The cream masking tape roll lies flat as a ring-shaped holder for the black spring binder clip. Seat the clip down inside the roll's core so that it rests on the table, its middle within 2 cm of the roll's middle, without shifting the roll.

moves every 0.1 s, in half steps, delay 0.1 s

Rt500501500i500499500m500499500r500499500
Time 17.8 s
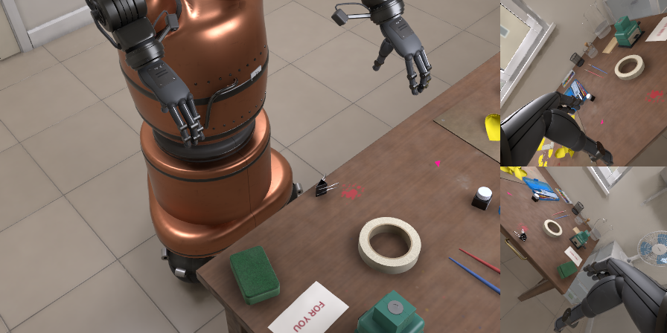C547 R466661430500600501566501425080t513490603i518589604m503590605r489590602e413565493 L565671468500600500435500576081t513510603i518411604m503411605r489410602e514577535

R513504502499498498500t500505501i500497501m500498500r500496500
R533510506497494499500t500522504i500487503m500491501r500493500
R557520509497492497500t500507501i500493501m500495500r500495500
R577526512496488495500t500503500i500495500m500495500r500494500
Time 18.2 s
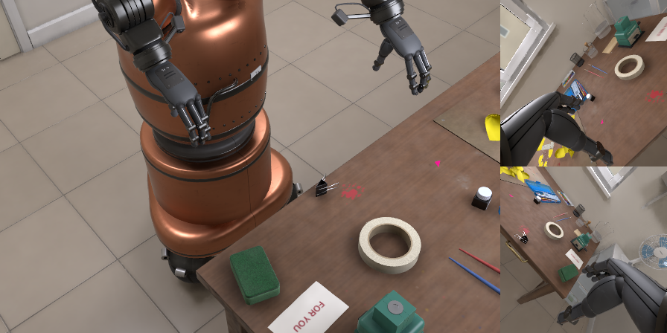C547 R471663431501600500568499427068t512501606i518581606m503584606r490584602e415565491 L565671468500600500435500576081t513510603i518411604m503411605r489410602e514577535

R588532512496486495500t500496498m500496499r500495500
R591534516494486495500t500501499i500497499m500495500r500494500
R593538515494486494500t500503500i500500499m500499500r500495500
R593540515494486494500t500514500i500493500m500496500r500495500 L501498502
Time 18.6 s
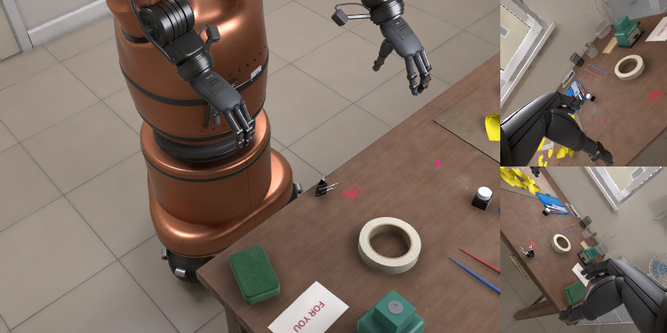C547 R490670434505600497575495434064t513501605i518577605m503579605r490578602e429567486 L565671467500600500435500576081t513510603i518411604m503411605r489410602e514577535

R590544514496484493500t500505500i500495500m500494500r500495500
R588548514496484495500t500509499i500488500m500488500r500494500
R584554514496486495500t500502500i500496500m500488500r500495500
R582558514494486494500t500503500i500495500m500495500r500495500
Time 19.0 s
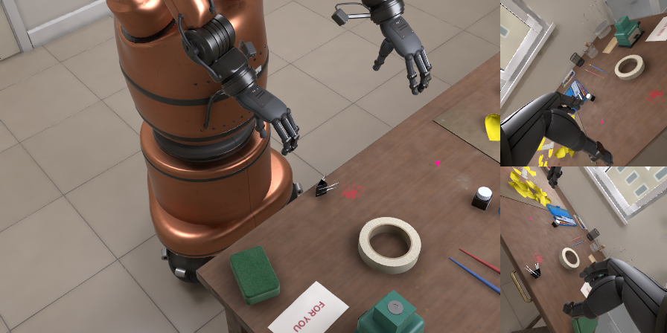C547 R509680437509599495581490443046t513511605i518568605m503570605r490571602e445574479 L565671468500600500435500576081t513510603i518411604m503411605r489410602e514577535

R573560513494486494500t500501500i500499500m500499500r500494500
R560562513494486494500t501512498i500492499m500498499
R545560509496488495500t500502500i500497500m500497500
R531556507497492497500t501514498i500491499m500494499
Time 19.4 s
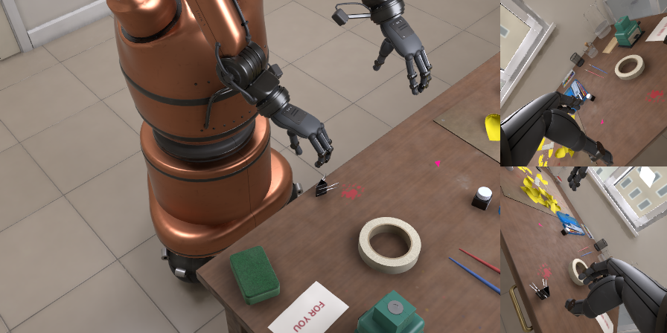C547 R524693439514599492586484452034t513517604i518563605m503566605r490565602e460585475 L565671468500600500435500576081t513510603i518411604m503411605r489410602e514577535

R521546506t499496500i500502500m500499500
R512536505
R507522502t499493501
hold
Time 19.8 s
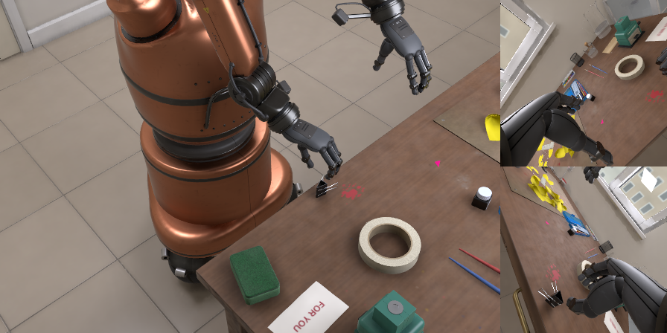C547 R528703440515599492587483454034t512516604i518563605m503563605r490564602e467594472 L565671468500600500435500576081t513510603i518411604m503411605r489410602e514577535

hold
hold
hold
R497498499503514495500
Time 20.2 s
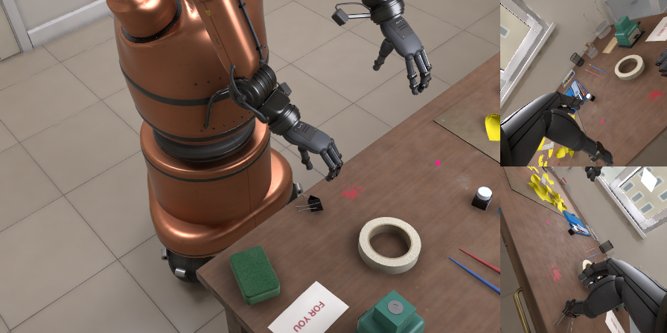C547 R528703440515599492587483454037t512515605i518564605m503564605r490564602e468595472 L565671468500600500435500576081t513510603i518411604m503411605r489410602e514577535

R495498497503528491500
R492498496503536491500
R492498494501536491500
R492500496501536491500
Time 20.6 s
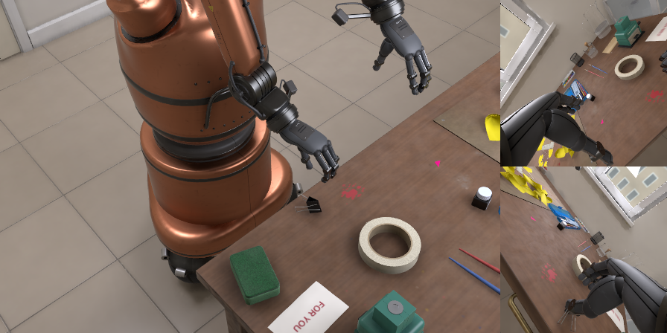C547 R527703439519598490575479437037t512515605i518564605m503564605r490564602e471594475 L565671468500600500435500576081t513510603i518411604m503411605r489410602e514577535

R492500496503536491500
R492500496504536492500
R492498496502536493500
R492500496501536491500
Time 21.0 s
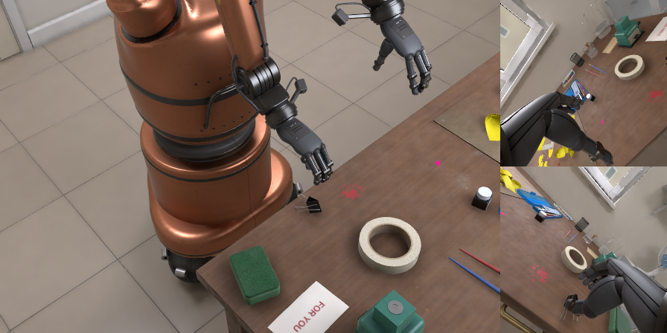C547 R525703438522597487554477419037t512515605i518564605m503564605r490564602e476594480 L565671468500600500435500576081t513510603i518411604m503411605r489410602e514577535

R492500496503536491500e528506529
R492500496503536491500
R495500497501534491500
R494500495501534491500
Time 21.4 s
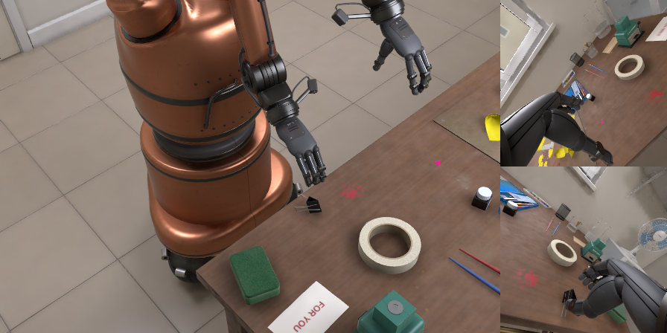C547 R524703437524595483529476408037t512515605i518564605m503564605r490564602e482595486 L565671468500600500435500576081t513510603i518411604m503411605r489410602e514577535

R494500495503536491500
R495502497503536491500
R495502497504536492500
R492502496504536492500
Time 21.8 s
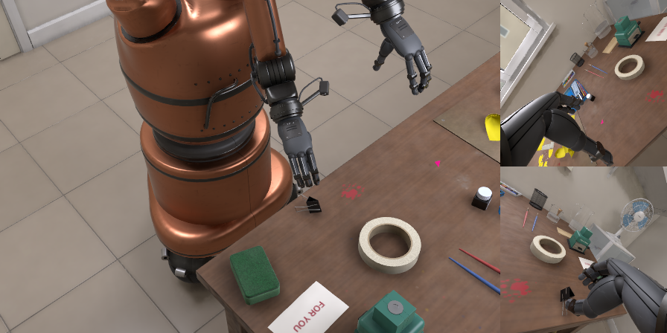C547 R523703436526594478502477403037t512515605i518564605m503564605r490564602e486596490 L565671468500600500435500576081t513510603i518411604m503411605r489410602e514577535

R492502496501536491500
R494502494501536491500
R494502495503536491500
R495502497503536491500
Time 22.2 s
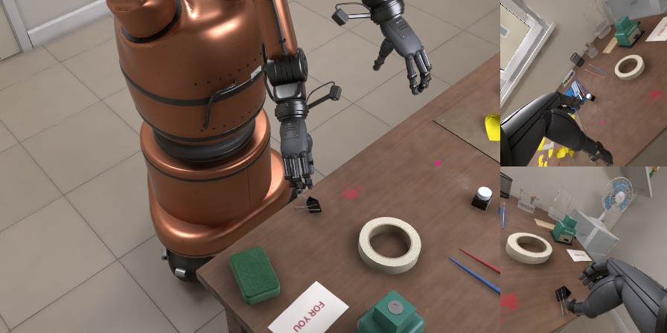C547 R521704434525593473475479405037t512515605i518564605m503564605r490564602e489599494 L565671468500600500435500576081t513510603i518411604m503411605r489410602e514577535

R493502498502532493500
R495502497501520496500
hold
R500500500500502500500
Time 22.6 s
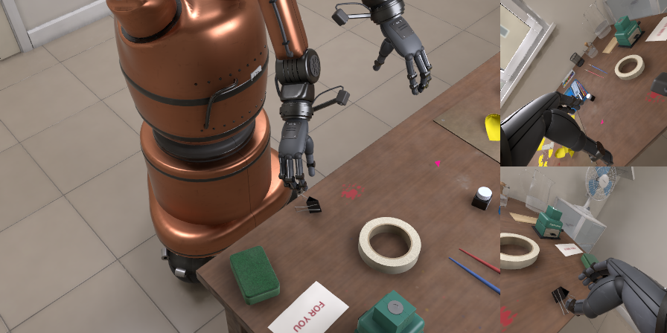C547 R520704434524592470457482412037t512515605i518564605m503564605r490564602e490600494 L565671468500600500435500576081t513510603i518411604m503411605r489410602e514577535

hold
hold
R501512496500506500500t500502500r500499500
R501526489500514500500r500498500
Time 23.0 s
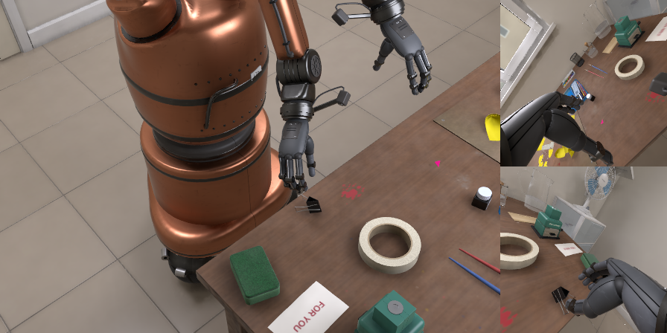C547 R520705434523592469456482412037t512515605i518564605m503564605r490564602e490601494 L565671468500600500435500576081t513510603i518411604m503411605r489410602e514577535

R502534487501518502500t501506499i500498500m500499500
R503532489499518503500t500501500i500497500m500498500r500498500
R501528491498512501500t500503499i500499500m500499500
R500524494t500499500i500498500m500498500
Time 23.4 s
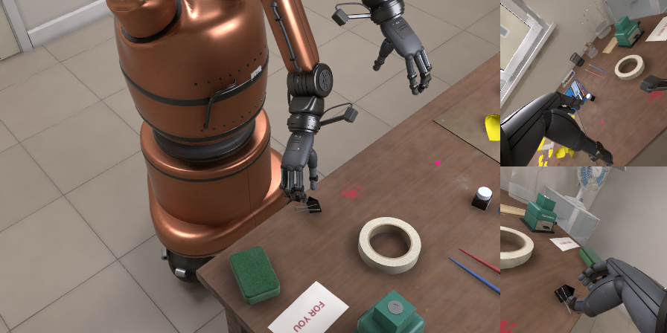C547 R521712431518592466446481418031t513518604i518562605m503563605r490562602e493608491 L565671468500600500435500576081t513510603i518411604m503411605r489410602e514577535

R501518496t500503500i500499500m500500501r500499500
R501512497t500507499i500496500m500499500
R499506498t500499500i500501500m500501500
R500502500i500500501m500499500
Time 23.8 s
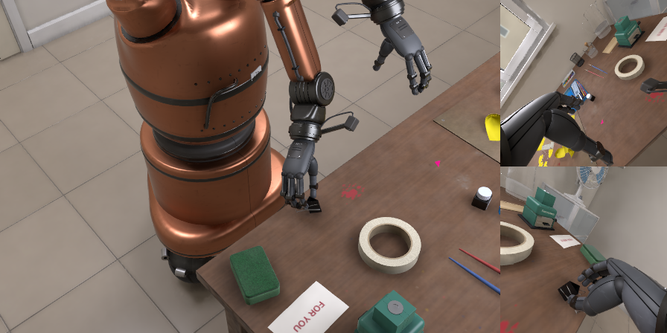C547 R521715430518592466445481419025t513523604i518560605m503562605r490561602e494613490 L565671468500600500435500576081t513510603i518411604m503411605r489410602e514577535

Ri500501500m500499500
Rt500503501i500495500m500495500r500495500
Rt500503501i500494500m500495500
Rt500504500m500495500r500495500
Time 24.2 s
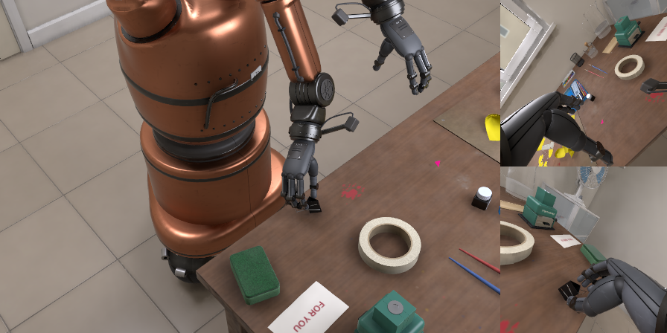C547 R521715430518592466445481419026t513520604i518558605m504559605r490559602e494613490 L565671468500600500435500576081t513510603i518411604m503411605r489410602e514577535

Rt500505500i500495500m500495500r500495500
Rt500505500i500494500m500495500r500495500
Rt500504500i500494500m500495500r500495500
Rt500500499i500498500m500495500r500495500
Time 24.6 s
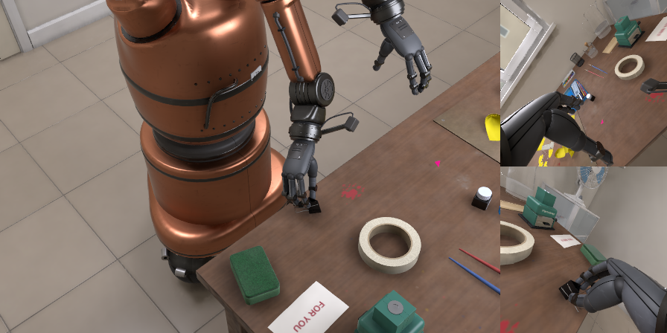C547 R521715430518592466445481419015t513525605i518553606m504553605r490552602e494613490 L565671468500600500435500576081t513510603i518411604m503411605r489410602e514577535

Ri500500499m500495500r500495500
Rm500495500r500495500
Rm500495500r500495500
Rt500499501m500495500r500495500
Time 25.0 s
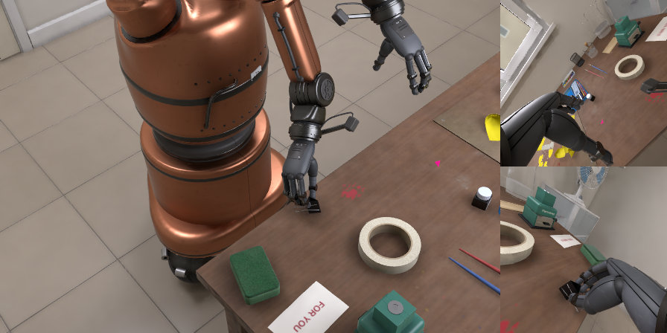C547 R521715430518592466445481419012t513524604i518552605m504547605r490546602e494613490 L565671468500600500435500576081t513510603i518411604m503411605r489410602e514577535

Rt500502500i500499500m500500499r500499500
Rt500507499i500496499m500499499r500499500
Rt500506499
hold
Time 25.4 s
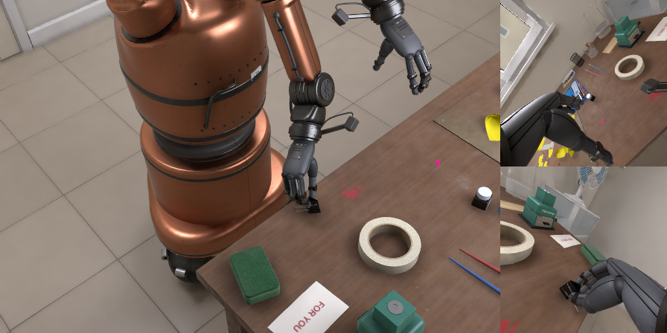C547 R521715430518592466445481419009t513526604i518552605m504544605r490544602e494613490 L565671468500600500435500576081t513510603i518411604m503411605r489410602e514577535

Ri500496499r500499500
hold
Rt500504499m500499500
Ri499496499
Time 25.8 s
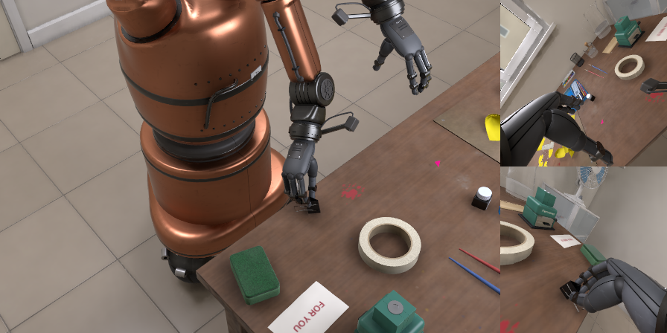C547 R521715430518592466445481419008t513527604i518551605m504543604r490543603e494613490 L565671468500600500435500576081t513510603i518411604m503411605r489410602e514577535

R498498501t501505499
R500482500500498500500i499495499r500499500
R503462497500492500500t501506499m500499500
R513448490500482500500i500495499
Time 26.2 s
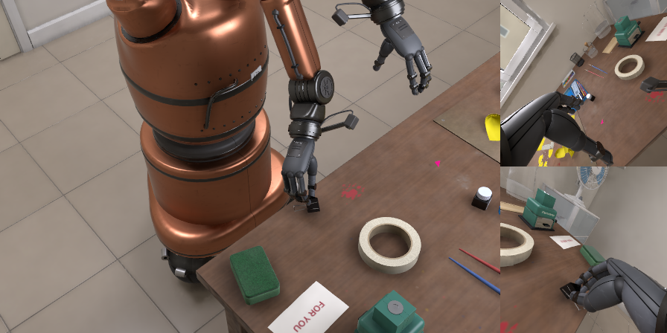C547 R521713430519592466446481418006t513528604i517550605m504543604r490542603e494612490 L565671468500600500435500576081t513510603i518411604m503411605r489410602e514577535

R528448481500472500500r500499500
R544460467500466500500t501506498i500494498m500498499
R555474460502466499500t501507498r500499500
R560486456502466499500i500493498e497512484
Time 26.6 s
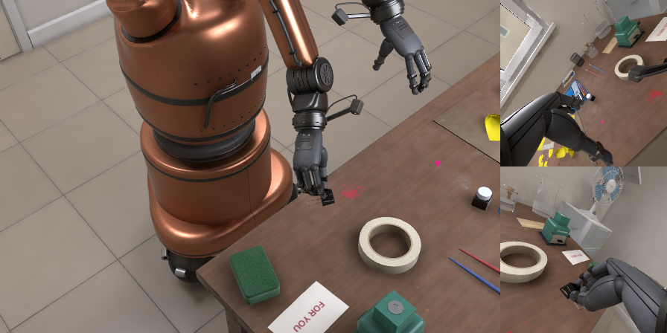C547 R529704425525592471464481409005t513528604i518550605m504541604r490541603e490604490 L565671468500600500435500576081t513510603i518411604m503411605r489410602e514577535

R562494456500464500500t501508498
R562498458500464500500t501509497i499492498m500499500
R560502456500466500500t501510497
R558504459499466498500
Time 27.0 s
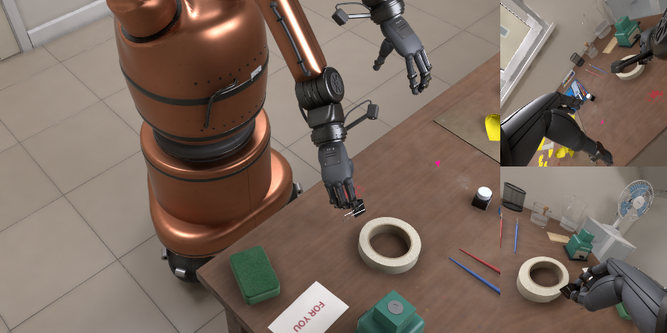C547 R542703416531593480489482402004t512529604i518550606m503541604r490541603e489609485 L565671468500600500435500576081t513510603i518411604m503411605r489410602e514577535

R555506462499468498500t502510497i499490496m500498499r500499500
R548508466499472498500
R539510471500478500500
R529510480500486500500
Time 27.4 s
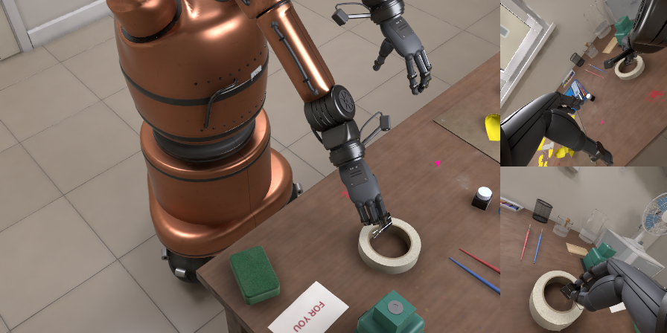C547 R553705408535593487510482402003t512529604i517550605m503540604r490540603e489618480 L565671468500600500435500576081t513510603i518411604m503411605r489410602e514577535

R521510487501492497500
R510508493
hold
hold
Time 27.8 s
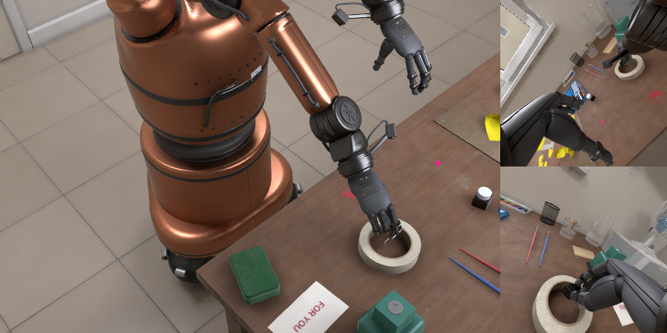C547 R557707406537592490515483403003t512529604i517550605m503540604r490540603e488624477 L565671468500600500435500576081t513510603i518411604m503411605r489410602e514577535

hold
R506508500503500501500
R510518499505500503500
R508524498507500502500
R503526497506500500500
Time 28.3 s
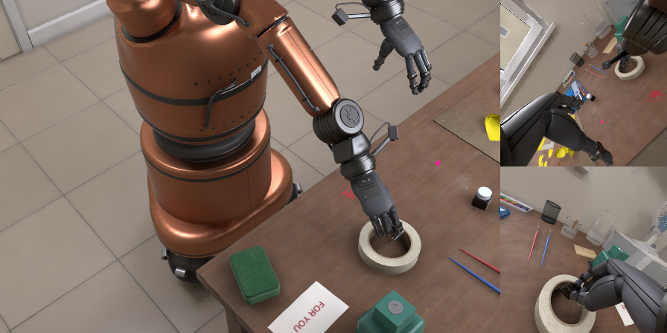C547 R558709406536593491515485402003t512529604i517549605m503540604r490540603e487627475 L565671468500600500435500576081t513510603i518411604m503411605r489410602e514577535

R501524497506498500500
R502522499506498500500
R499516498504500501500
R499514498504500501500
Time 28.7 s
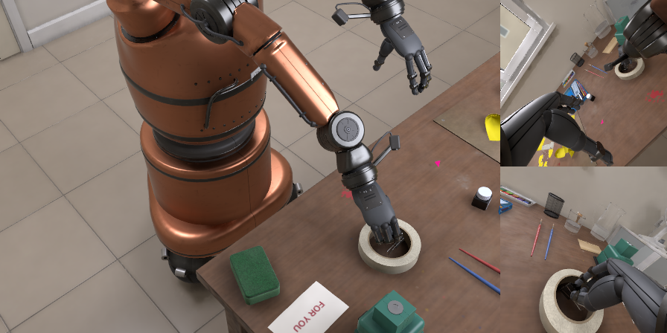C547 R559714406535593496516490402003t512529604i517549605m503540604r490540603e485634472 L565671468500600500435500576081t513510603i518411604m503411605r489410602e514577535

R500510500
R498508501503500501500
R501508502
hold
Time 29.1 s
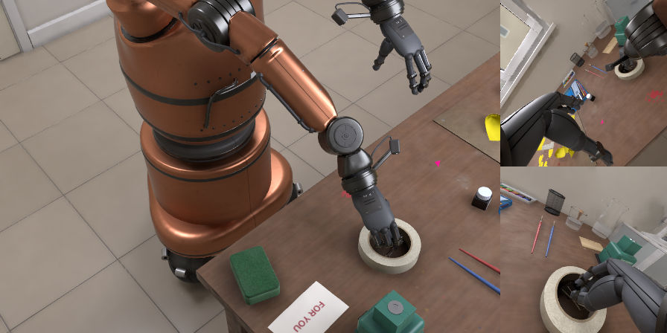C547 R559716405535594498516492402003t513529604i517550605m503539604r490540603e484636470 L565671468500600500435500576081t513510603i518411604m503411605r489410602e514577535

R499508503
hold
hold
R500504500
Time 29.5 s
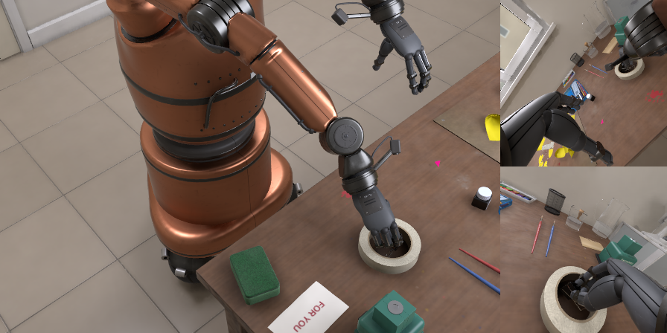C547 R559716405535594499516492402003t513529604i517550606m503539604r490540603e483637470 L565671468500600500435500576081t513510603i518411604m503411605r489410602e514577535

R502500499t501507498i500492498
Rt500502499i500497499m500499500
R500500500t500499500i500501500m500501500r500501500
Rt500497500i500503500m500504500r500504500
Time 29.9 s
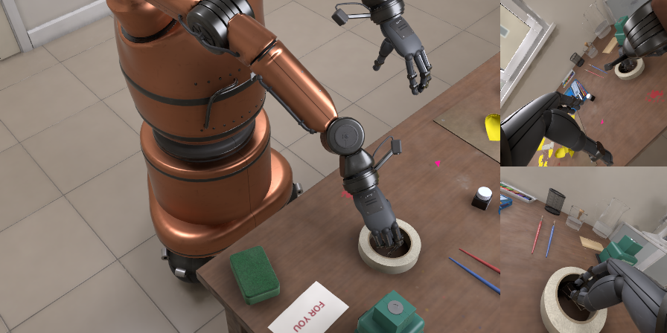C547 R559716405535594499516493402003t513529604i518550606m503539604r490540603e483637470 L565671468500600500435500576081t513510603i518411604m503411605r489410602e514577535

Rt500495500i500505500m500506500r500506500
Rt500492500i500506499m500516501r500512500
Ri500503499m500513501
Rt500499501m500509501r500508500
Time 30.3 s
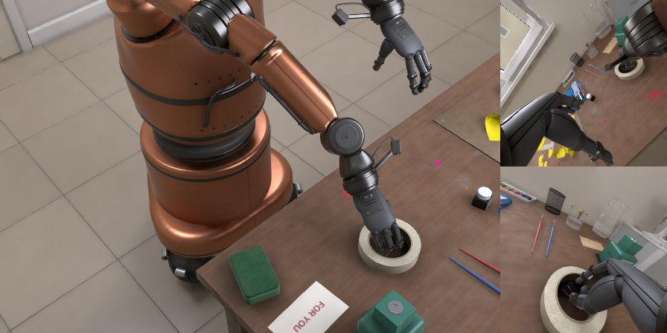C547 R559716405534594499516493402015t513524604i518555606m503547604r490546602e483637470 L565671468500600500435500576081t513510603i518411604m503411605r489410602e514577535

R500496500r500506500
R500482500i500499500
R500464500t500499500i500501501m500502501r500504500
R497444503t500499500
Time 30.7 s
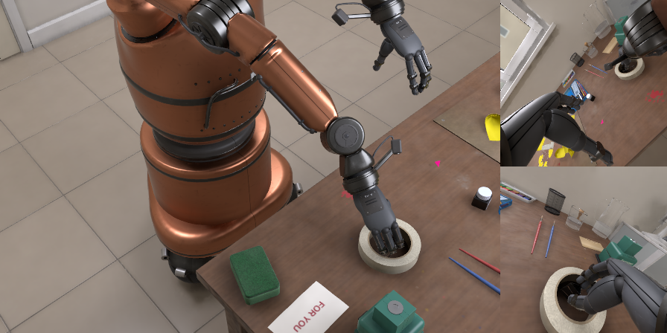C547 R559714405534594499516493402021t513522605i518556605m503556605r490556602e483636470 L565671468500600500435500576081t513510603i518411604m503411605r489410602e514577535

R494430506t500497500i500503500m500503500r500504500e495428506
R486426515
R478434524t500497500i500503500m500503500r500503500
R470448530
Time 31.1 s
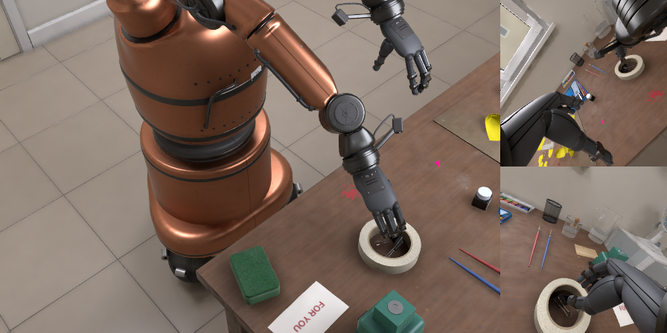C547 R558701406535594499516492402026t512520605i518559605m503558605r490560602e482622471 L565671468500600500435500576081t513510603i518411604m503411605r489410602e514577535

R466464534
R468478531
R474486525
R485492513
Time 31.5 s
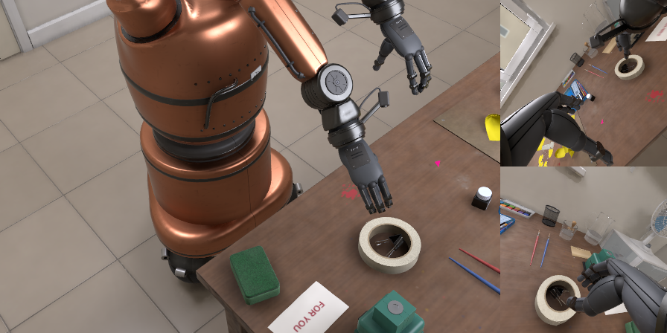C547 R551693413535594498516492402029t512518605i518561606m503560605r490561602e482606477 L565671468500600500435500576081t513510603i518411604m503411605r489410602e514577535

R493498504
hold
hold
hold
